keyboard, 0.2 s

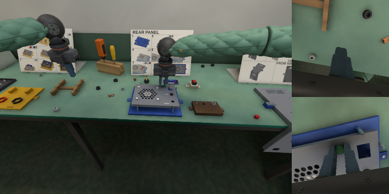R 96 408 566, 0 100 0, 100 0 -5, 16. L -367 321 537, 0 100 0, 100 0 -5, 0. Base. Head 3 41. Camera 469, 0 66 75, 100 0 0

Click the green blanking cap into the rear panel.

R> r7 w1 z15 L> f1 w1
